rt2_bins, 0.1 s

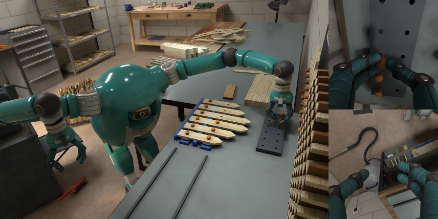R 333 -412 145, 0 0 -100, -4 100 0, 48, tips 0 -33 145, 12 32 147, -12 32 146. L 630 409 77, 6 2 -100, -91 -41 -6, 7, tips 0 12 144, 12 -12 146, -12 -12 146. Base. Camera 1058 -492 691, -71 49 -50, 61 79 -9

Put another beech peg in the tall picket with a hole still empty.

0 128 128 128 128 128 128 158 128 128 128 128 128 128 128 128 128 113 120 133 128 128 128 255 128 128 128 128 128 128 128 128 128 128 128 128
